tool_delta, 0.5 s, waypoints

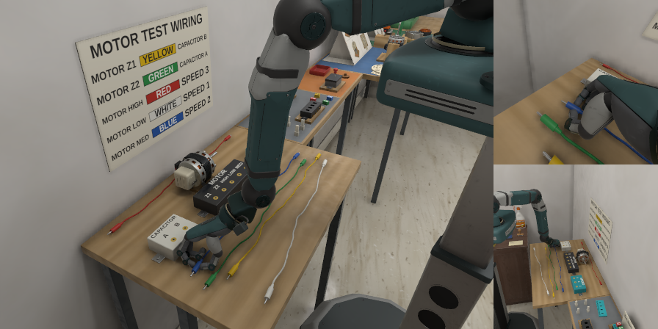R -113 656 535, -13 90 -42, -96 0 29, 3, tips 18 34 106, 19 60 108, 6 43 74. Camera 1492, 0 56 83, 100 0 0

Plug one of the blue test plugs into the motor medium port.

R499500502500500500497t500505497i501493497m500500497
